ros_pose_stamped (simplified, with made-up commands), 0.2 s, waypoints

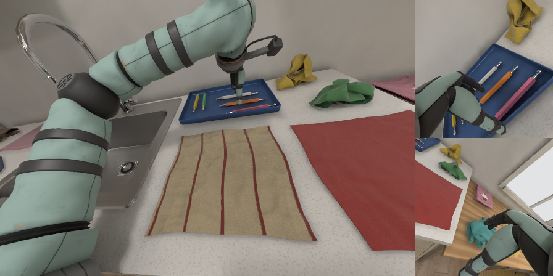R 437 -325 1085, 0 0 -100, 100 0 0, 81, tips 13 -10 103, 18 89 104, 3 90 105. L 653 198 973, 0 0 -100, -90 -44 0, 45, tips 13 0 106, 13 -78 107, 5 -36 61. Base. Head 32 20. Camera 284 49 1156, 60 50 -63, 49 -85 -21
right_pose: {position: {x: 0.4371, y: -0.3251, z: 1.0848}, orientation: {x: -0.707, y: -0.707, z: 0.000, w: 0.002}}
right_gripper: {position: 0.0806}
right_thumb: {thumb_x: 0.0126, thumb_y: -0.0103, thumb_z: 0.1033}
right_index: {index_x: 0.0178, index_y: 0.0890, index_z: 0.1043}
right_middle: {middle_x: 0.0034, middle_y: 0.0896, middle_z: 0.1053}
left_pose: {position: {x: 0.6533, y: 0.1983, z: 0.9727}, orientation: {x: 0.848, y: -0.530, z: -0.001, w: 0.001}}
left_gripper: {position: 0.0448}
left_thumb: {thumb_x: 0.0127, thumb_y: 0.0004, thumb_z: 0.1057}
left_index: {index_x: 0.0128, index_y: -0.0775, index_z: 0.1066}
left_middle: {middle_x: 0.0054, middle_y: -0.0365, middle_z: 0.0615}
base: {forward: 0.0000, left: 0.0000, turn_left: 0.000}
head: {pan: 0.557, tilt: 0.350}

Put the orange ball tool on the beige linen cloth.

right_pose: {position: {x: 0.4368, y: -0.3252, z: 1.0848}, orientation: {x: -0.707, y: -0.707, z: 0.000, w: 0.001}}
left_pose: {position: {x: 0.6654, y: 0.1991, z: 0.9711}, orientation: {x: 0.846, y: -0.533, z: 0.004, w: -0.001}}
left_gripper: {position: 0.0454}
left_thumb: {thumb_x: 0.0127, thumb_y: 0.0004, thumb_z: 0.1017}
left_index: {index_x: 0.0128, index_y: -0.0775, index_z: 0.1016}
left_middle: {middle_x: 0.0054, middle_y: -0.0372, middle_z: 0.0624}
base: {forward: 0.0000, left: -0.0001, turn_left: 0.000}
head: {pan: 0.555, tilt: 0.352}
